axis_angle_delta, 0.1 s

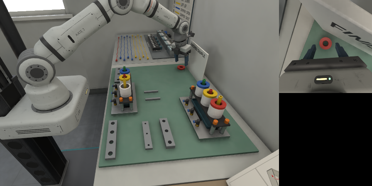R 732 329 884, 20 13 -97, 54 -84 0, 67. Base. Camera 416 -538 1302, 4 80 -59, 100 -7 -3

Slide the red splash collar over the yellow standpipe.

position: 0.3 0.2 -0.1; rotation: 0.19 -0.76 -0.62 0.6
base: 0.0 0.0 0.0
